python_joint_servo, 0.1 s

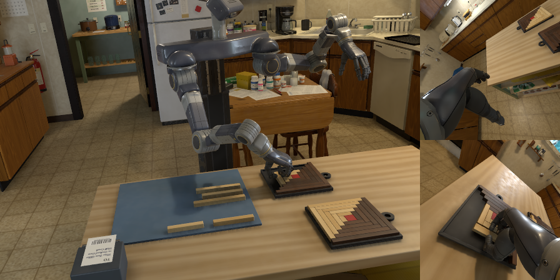R joints 1 49 -10 61 42 -92 -56, 582 -60 19, -5 2 -100, 33 95 0, 4, tips 18 33 107, 18 59 108, 6 44 66, -10 41 59, -22 40 53. L joints 90 86 -46 101 88 -97 8, 393 432 284, 0 0 -100, -100 0 0, 96, tips 15 12 123, 21 -106 124, 4 -106 125, -13 -107 122, -28 -104 102. Torso joints 550. Base. Camera 1614 -761 696, -85 36 -38, 42 90 -8
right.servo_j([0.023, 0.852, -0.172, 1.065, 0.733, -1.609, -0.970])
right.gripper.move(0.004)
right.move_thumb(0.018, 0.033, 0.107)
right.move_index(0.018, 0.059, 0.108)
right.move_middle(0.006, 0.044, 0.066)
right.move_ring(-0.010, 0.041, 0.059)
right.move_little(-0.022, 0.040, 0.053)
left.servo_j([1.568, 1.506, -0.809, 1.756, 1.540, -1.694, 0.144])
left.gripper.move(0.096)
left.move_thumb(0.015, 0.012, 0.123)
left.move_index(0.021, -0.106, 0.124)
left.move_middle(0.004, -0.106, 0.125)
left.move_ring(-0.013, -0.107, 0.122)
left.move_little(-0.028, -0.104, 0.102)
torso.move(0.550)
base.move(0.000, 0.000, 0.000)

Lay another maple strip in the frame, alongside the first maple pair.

right.servo_j([0.016, 0.862, -0.173, 1.044, 0.732, -1.596, -0.973])
right.gripper.move(0.000)
right.move_thumb(0.018, 0.035, 0.105)
right.move_index(0.018, 0.056, 0.107)
right.move_middle(0.006, 0.044, 0.067)
right.move_ring(-0.010, 0.041, 0.060)
right.move_little(-0.021, 0.040, 0.053)
left.servo_j([1.568, 1.505, -0.809, 1.755, 1.540, -1.694, 0.143])
